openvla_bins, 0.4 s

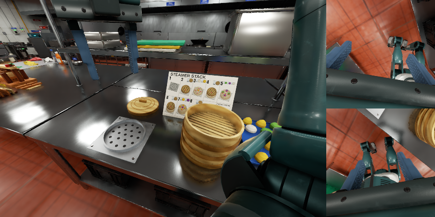R -93 -76 217, 0 83 56, 84 -30 44, 65. L -523 68 33, 0 83 56, 85 -30 44, 110. Base. Head -32 34. Camera 1283, 0 -83 -56

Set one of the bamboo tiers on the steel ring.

180 156 174 126 127 126 70 128 128 128 128 128 128 255 128 128 128 128 128
